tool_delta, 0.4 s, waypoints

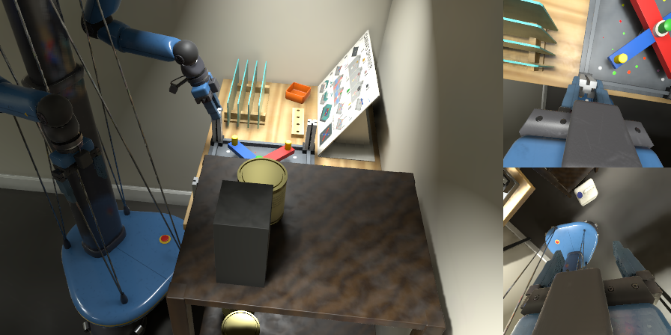R -403 855 830, 12 99 -8, -55 0 -84, 94. L -92 898 1209, 38 92 -4, -11 0 -99, 29. Base. Camera 1043, 2 69 73, 100 -2 0

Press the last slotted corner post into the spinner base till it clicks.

R500500500 L499500503500500500490
